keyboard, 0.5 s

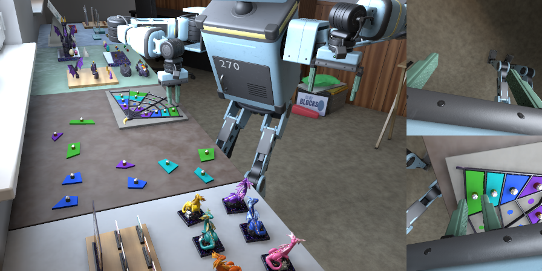R -105 518 1295, 1 100 1, -90 1 -44, 22. L 385 338 945, 0 100 0, -84 0 55, 110. Base. Camera 1388, 1 46 89, 100 -3 0

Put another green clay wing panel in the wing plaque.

R> d45 r5 s106 e8 z18
